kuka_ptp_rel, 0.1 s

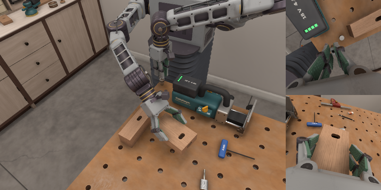R joints 89 -7 -87 47 -69 46 -33, 696 295 106, 18 75 -64, 97 -23 1, 90. L joints 137 39 -122 113 122 -77 141, 478 121 159, 2 -1 -100, 99 -17 2, 13. Torso joints 279. Camera 1087 494 741, -55 -45 -71, -55 83 -9

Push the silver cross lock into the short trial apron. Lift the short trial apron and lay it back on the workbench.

R: PTP_REL {A1 0.30, A2 0.34, A3 -0.02, A4 0.65, A5 -0.06, A6 0.04, A7 0.50}
R: GRIP(80.7)
L: PTP_REL {A1 0.57, A2 1.78, A3 0.92, A4 -1.39, A5 -0.53, A6 -2.65, A7 -6.83}
L: GRIP(0.0)
SET_torso({t1 -1.3})
